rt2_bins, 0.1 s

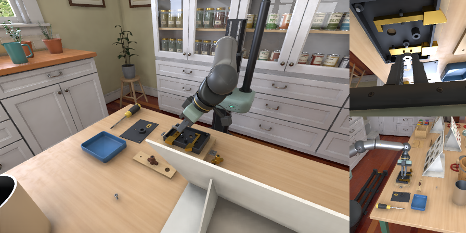R 719 64 69, 1 -52 -86, 100 -2 2, 14. Base. Camera 1128 287 397, -73 -45 -52, -52 85 -1

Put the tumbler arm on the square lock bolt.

0 128 128 125 128 129 129 255 128 128 128
